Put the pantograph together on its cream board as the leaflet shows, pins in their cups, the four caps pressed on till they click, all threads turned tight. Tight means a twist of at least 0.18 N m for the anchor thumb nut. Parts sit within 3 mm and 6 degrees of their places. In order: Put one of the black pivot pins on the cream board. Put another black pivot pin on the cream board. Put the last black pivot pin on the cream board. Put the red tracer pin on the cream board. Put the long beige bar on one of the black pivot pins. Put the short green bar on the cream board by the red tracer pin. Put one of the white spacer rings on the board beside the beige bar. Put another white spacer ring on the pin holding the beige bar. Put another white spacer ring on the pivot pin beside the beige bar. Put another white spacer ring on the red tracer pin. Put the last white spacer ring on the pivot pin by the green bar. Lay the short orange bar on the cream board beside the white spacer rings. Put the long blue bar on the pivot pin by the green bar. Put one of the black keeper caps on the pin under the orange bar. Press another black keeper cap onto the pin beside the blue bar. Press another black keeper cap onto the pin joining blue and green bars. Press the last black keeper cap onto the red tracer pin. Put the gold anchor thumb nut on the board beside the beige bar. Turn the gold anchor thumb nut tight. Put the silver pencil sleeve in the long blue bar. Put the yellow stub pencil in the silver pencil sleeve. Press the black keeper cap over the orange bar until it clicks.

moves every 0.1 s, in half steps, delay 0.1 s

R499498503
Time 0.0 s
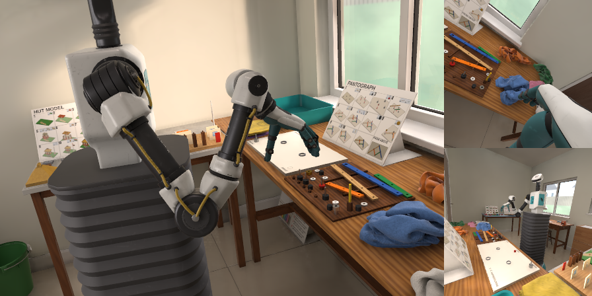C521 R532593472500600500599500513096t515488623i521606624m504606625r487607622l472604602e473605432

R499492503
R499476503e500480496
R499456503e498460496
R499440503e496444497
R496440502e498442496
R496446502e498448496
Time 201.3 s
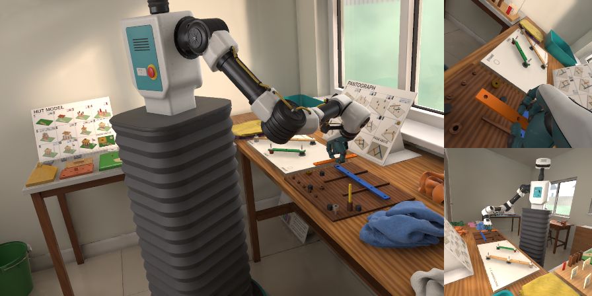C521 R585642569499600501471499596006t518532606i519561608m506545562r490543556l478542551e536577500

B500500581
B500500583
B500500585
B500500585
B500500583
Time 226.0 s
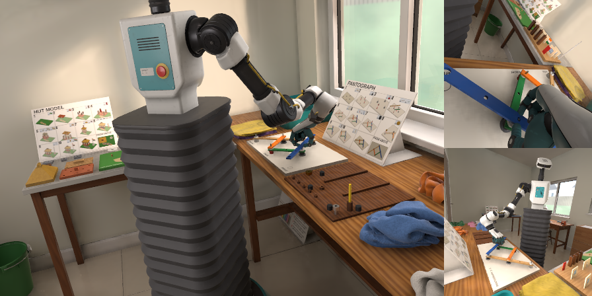C521 R567649627500600503416499554006t517531607i518561608m506545563r490543556l478541551e536587559

R498510501504500498500t500504498i501493496
Rt500501499i500497499
Rt500499500i500501500
Rt500497500i500503500
Rt500495500i500505499
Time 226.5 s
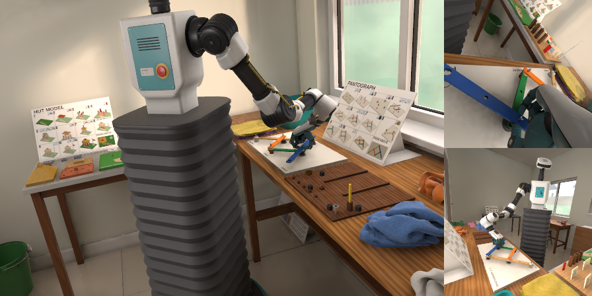C521 R567652627501600504416498554009t517530607i518563609m506545563r490543556l478541551e535587559

Rt500494501i500506499m500499505r500499502l500499503
Rt500497500i499504500m500498507r500498506
Rm500498508r500499504l501498506
Rt500501499m500500506l501499503
Ri500499500m500501504r500500502
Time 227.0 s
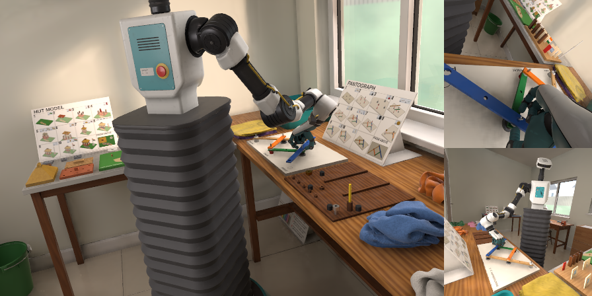C521 R567652627501600504416498554015t517525607i517568608m506542570r490541561l478540555e535587559

R497494499m500501503l500500502
R497490499r500500502
R497480499r500500502
R497470499r500500502l500500502
R499468498r500500502
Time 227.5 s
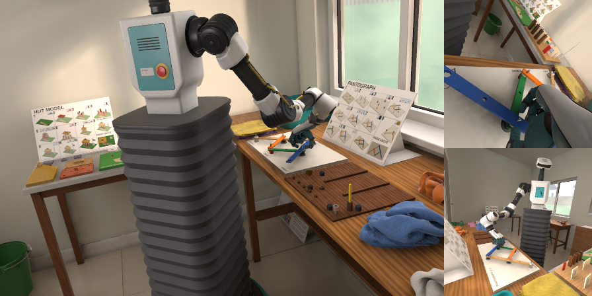C521 R566650627501600504416498554015t517526606i517567608m506543574r490541563l478539558e536587558

hold
Rr500499501l501500501
R496496502r500499501
hold
hold
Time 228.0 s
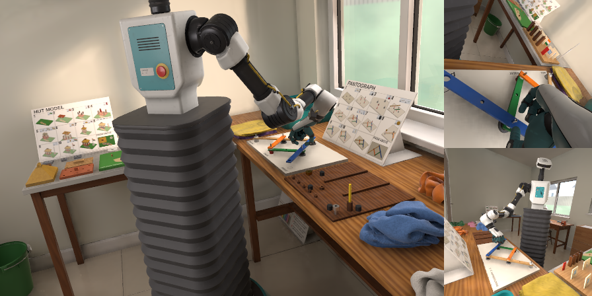C521 R567647627501600504416498554014t517526606i517567608m506543574r490540566l479539560e536587557

hold
hold
R498496501
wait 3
Rt500500501i500501502m500500501
Rt501494509i499509510m499500509
Rt501481517i502523517m498513534
Rt501471516i502532513m499542547
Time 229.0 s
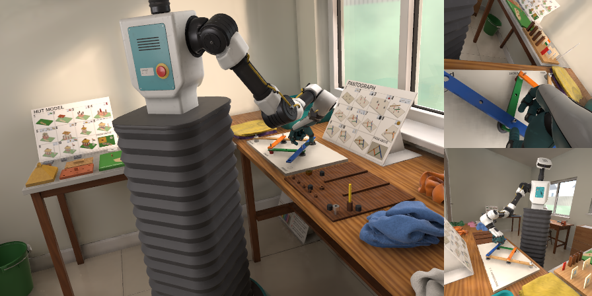C521 R567647627501600504416498554020t518523612i516573615m506543580r490540566l479539560e536587557

Rt499470508i505525506m501555540
Rt498479500i506512500m502545517
Rt497490498i505505499m502527502
Rt498496499m500513499
Rm500507500
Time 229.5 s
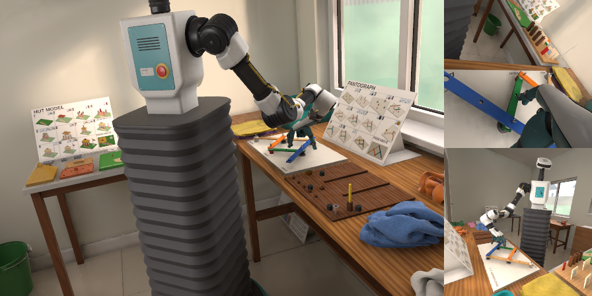C521 R567647627501600504416498554096t516488623i523601626m506604625r490540566l479539560e536587557

hold
R497494499t500511502i500497500m500493500
R497478499i500491500m500488500
R498460492500498500500t500514501m500488500
R502456468500494500500t500510500m500488500
R508468438497490499500t500509500i500493499m500488500
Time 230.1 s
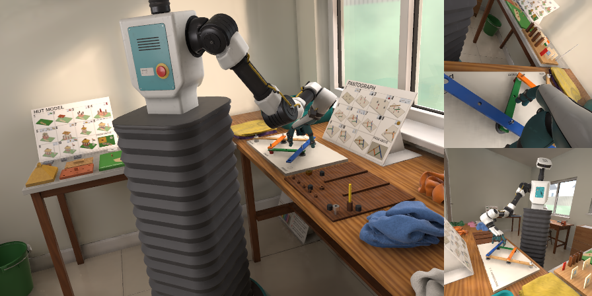C521 R567642626501600504416498553077t515501625i523592626m506594625r490540566l479539560e538587554

R513484412497486499500t500510500i500490500m500488500
R516492399498482501500t500510500i500490500m500488500
R517496392496480502500t500509500i500489500m500488500
R517496392496480502500t500509500i500489500m500488500
R516496393496480500500t500509500i500488500m500490500
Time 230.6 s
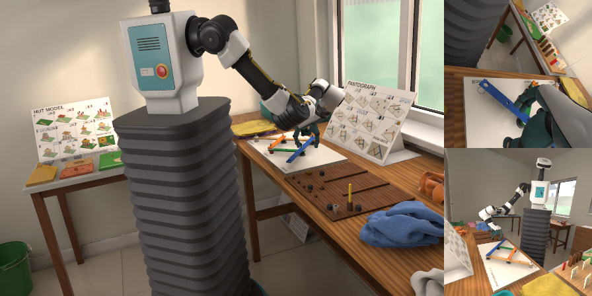C521 R570640605500600502409499542047t515515625i523579626m506575625r490540566l479539560e545581534

R516498393496480500500t500510500i500494500m500495500
R516500397498482501500t500504500i500494500m500497500
R515504406498484501500t500505500
R511520435498490501500t500504499i500495499m500497499
R504534463498494501500t500502500i500499500m500499500
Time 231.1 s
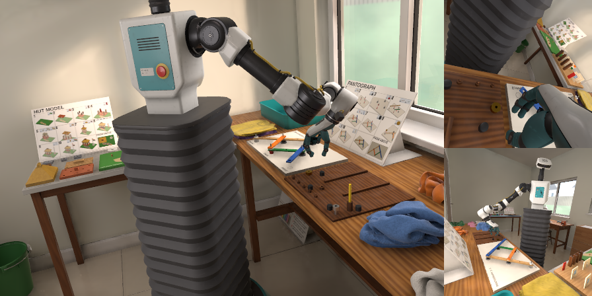C521 R574640582500600501404500529029t515524625i523568626m506568625r490540566l479539560e551572519

R499530485t500501500
R498512496i500501500
hold
hold
hold
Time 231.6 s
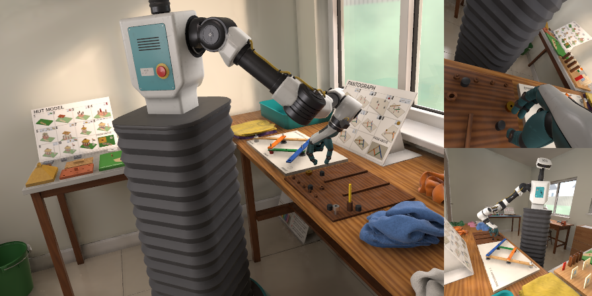C521 R575645577500600500404500527025t515527625i523567625m506567625r490540566l479539560e550573518

R499518494
R501538488499500498500
R499548489
R500540496t500507500i500495500m500495500
R499524498
R500510500t500507500i500495500m500495500
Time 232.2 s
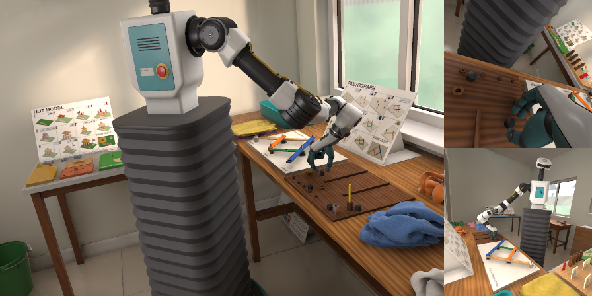C521 R575653575500600500404500527023t515528625i524566625m506566626r490540566l479539560e547577521

Rt500506500i500495500m500495500
R498498501t500501500i500499500m500495500
Rm500494500
Rt500508498i499496499m500498499
Rt501518494i499492498m500495497r500500498l500500498
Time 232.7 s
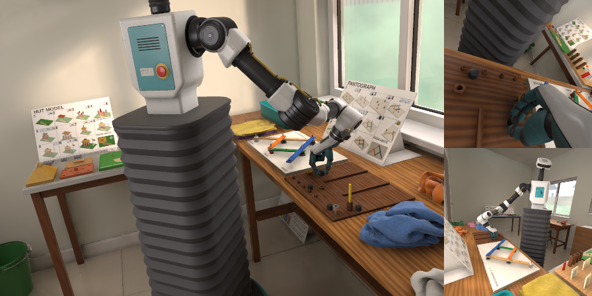C521 R575655575500600500404500527012t515533625i524562626m506558626r490540566l479539560e546578522

Rt502523492i499490497m500494496r500500497
Rm500492496l501500497
R498488501t502519493i498489496r500500497
R496470502t503519493m499492496r500500497l501501497
R498448501500504500500
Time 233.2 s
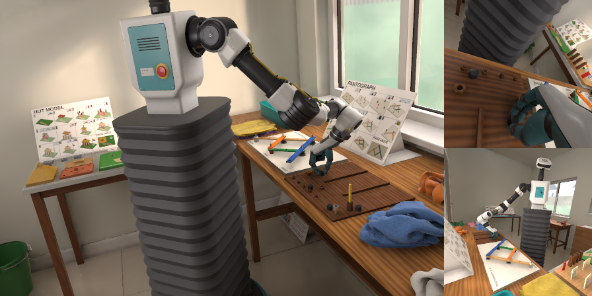C521 R575654575500600500404500527009t514536624i525561626m507558625r490540562l479539557e547577521

R500430500500512500500r500500497l500500498
R496422515500520500500t503520493i497487496l500500498
R488422541500526500500t504522491i497486495m500492496r500501497l500500498
R479440572501530502500t504520493i497487496m500493497l500501498
R475466596501534502500t504522492i497485495m500492497r500501498l500501498
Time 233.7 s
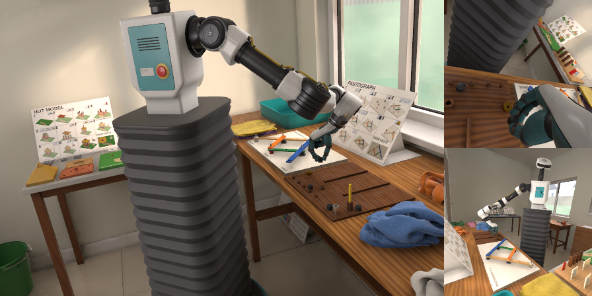C521 R575640578501600500407501537008t515537624i524562626m506557624r490540559l479540553e553567513

R473488610500536500500t503518493i498487495m500494497r500501498
R473496617500538500500l500501499
R472498617500538500500m500494497r499501499
R471498616502540499500t503521492i497486495m500493497r499502499
R472498613501540497500t503523491i496485495m499492497
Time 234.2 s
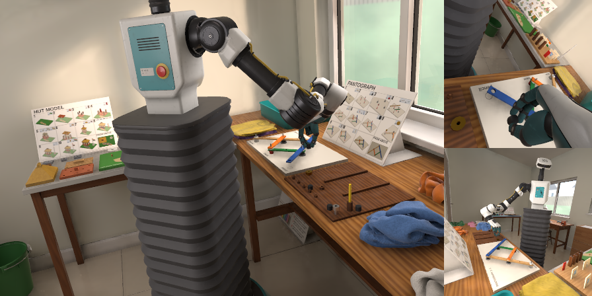C521 R569636603500600499422500563008t515537624i525562626m506557624r490542556l478541551e546579526

R473496615501540497500t503526489i496484494m499491496r500501500
R473496615500540500500
R471498616500540500500i497483494
R473498615501540497500
R472498613501540497500
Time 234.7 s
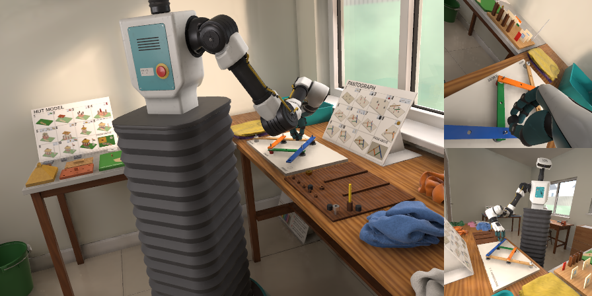C521 R563636630499600499446500584007t515537624i524562626m505556625r490543556l478542551e533590548

R472496613501538497500
R472498613501536497500
R474498608501532497500
R475498601499528498500
R479496585499524498500
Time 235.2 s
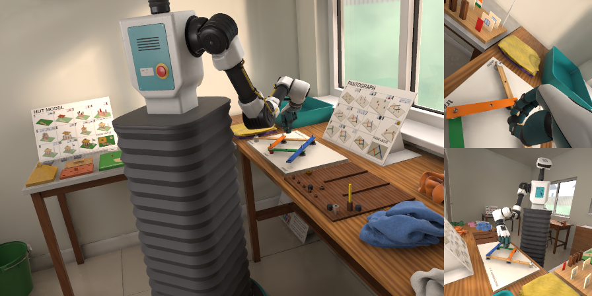C521 R556636660499600499477500597007t515537624i524562626m505556625r490543556l478542551e517590576

R481496571501518497500
R487498546502512499500
R491498524
Rt503518494i497485495m500495498
R497496499501500497500t503517494m500496498
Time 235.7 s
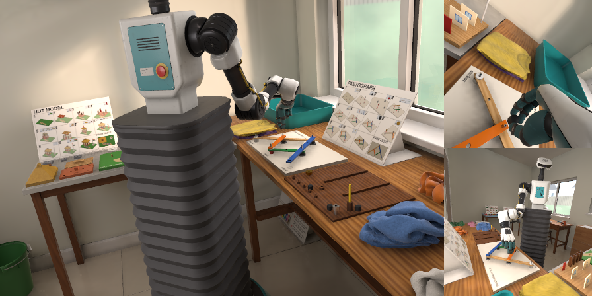C521 R553636672499600499488501599007t515537624i524562626m505556625r490543556l478542551e513586584

hold
Ri498486495
R499498498501500502500
R502504495503500505500
R505510491504500509500
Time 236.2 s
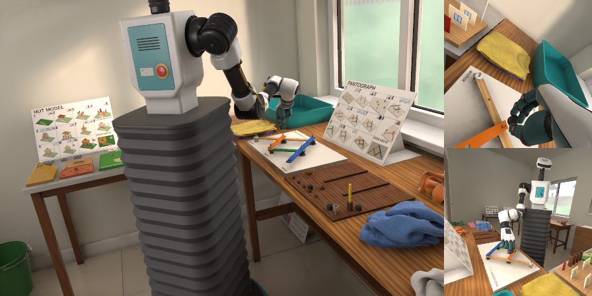C521 R553636672500600500488500599008t515537625i524562626m505557625r490543556l478542551e514586584

R503512492
R502512495
R497514499
R497516499
R496514500
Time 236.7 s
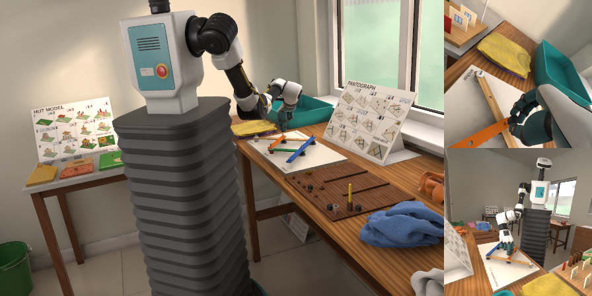C521 R554639671496600501488498599008t515537625i524562626m505557625r490543556l478542551e515587583

R497510499
R497508499
R497506499
R497504499
hold
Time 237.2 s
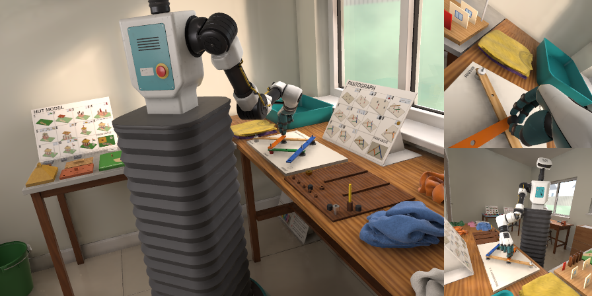C521 R554643671496600502488498599008t515537625i524562626m505557625r490543556l478542551e515586583

hold
hold
R497500499
R497506499t504518494i497485495m501496499
R498510501
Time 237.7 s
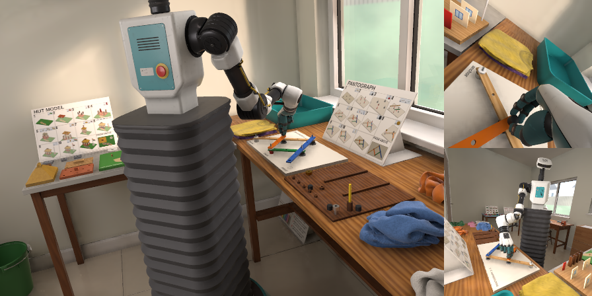C521 R554644671496600501488498599008t515537625i524562626m505557625r490543556l478542551e515586583

R498510501
R499512498t504520492i497485494m500496498
R498516496t504523491i497484494m499496498
R498518496t505525489i497483493m499495497
R497516499t506525489i496481492m500496498
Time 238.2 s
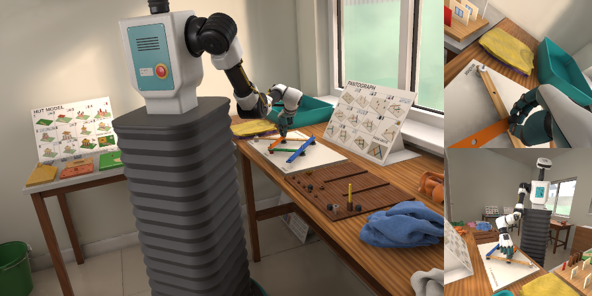C521 R554646672496600502488497599005t514537624i524562626m506554624r490543556l478542551e516586584

R496514497m500498499
Ri496482493
hold
hold
R496504497t504512496i499491497m500499500
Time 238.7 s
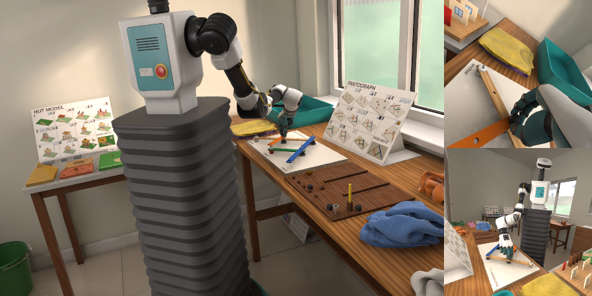C521 R554646672496600503488497599005t513538624i523562626m506553623r490543556l478542551e516586584

R496498497t500499500i499500500m501500500
R497496499t500498500i500502500m500502500
Rt500496500i499504500m500504500
Rt500492500i500507500m500510501r500499502l500499501
R496496497t501491500m500511502r500497503l500499503
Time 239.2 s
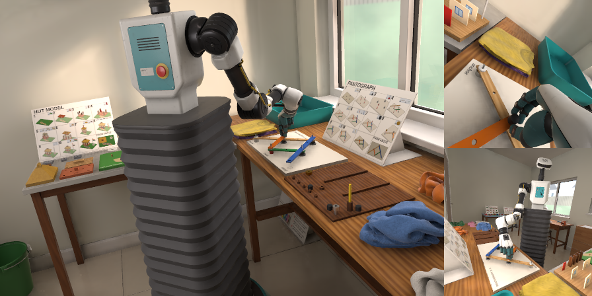C521 R554646672496600502488498599012t513534624i523566626m506556623r490543556l478542551e516586584

R496492497t502494500i501500499r500499505l500499503
R496486497t502499500i501496500m500502501r500499504l501499505
R497472495500504500500l500500503
R499458483500508500500r500500502l500500503
R499462456500518500500r500500502l500500502
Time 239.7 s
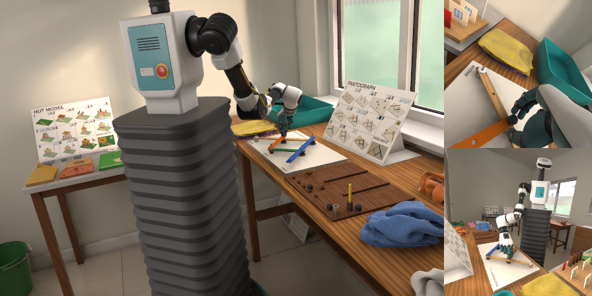C521 R554642671496600502490498599022t515528624i524566626m506565625r490541562l478540557e515587582

R501474427500528500500m500501500r500500502
R499490405500536500500r500500502
R502494402499540498500r500500502l501500501
R502498406499542498500r500500502
R502498411499542498500
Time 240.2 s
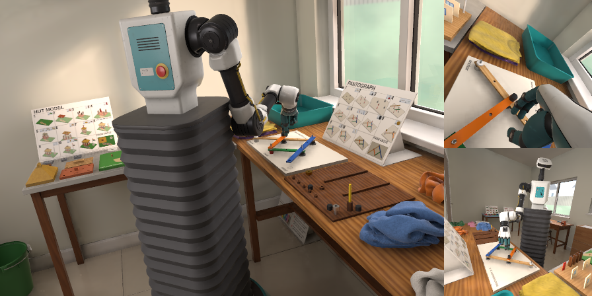C521 R555639653497600503515498599022t515528624i524565626m506565625r490541565l478540559e509596565

R499498414500542500500r500499501l500499501
R500498416498542501500
R502498420497542499500
R503498421497542499500
R499498423497542499500
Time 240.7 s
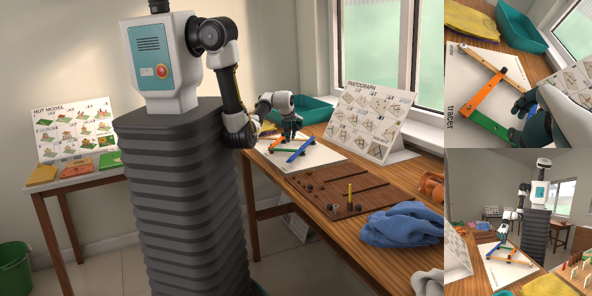C521 R555639633498600503548498588022t515528624i524565626m506565625r490540566l478539560e501600546

R500500425497540499500
R500500425497542499500
R502498426499542498500
R501498427500542500500
R501498427498540501500
